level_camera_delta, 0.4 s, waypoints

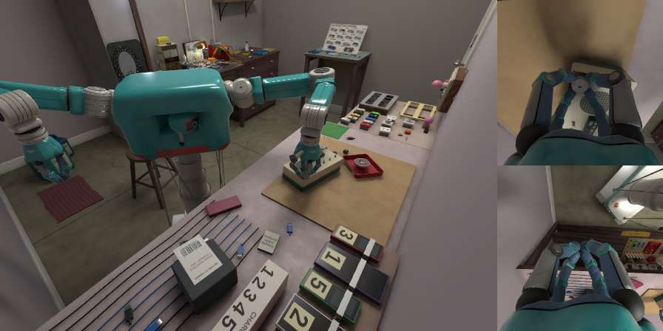R -561 421 520, 1 100 0, 99 -1 16, 5, tips 0 -9 124, 9 0 124, 0 9 123, -9 0 123. L 184 516 633, -1 100 -1, -100 -1 -3, 24, tips 0 19 121, 20 0 122, 0 -18 122, -18 0 122. Base. Camera 598, -1 60 80, 100 2 0

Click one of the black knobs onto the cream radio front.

R500500500500500500499t500500500i500500500m500500500r500500501 L511476513500473500507t500503502i503500501m500496501r497500500 B500500500
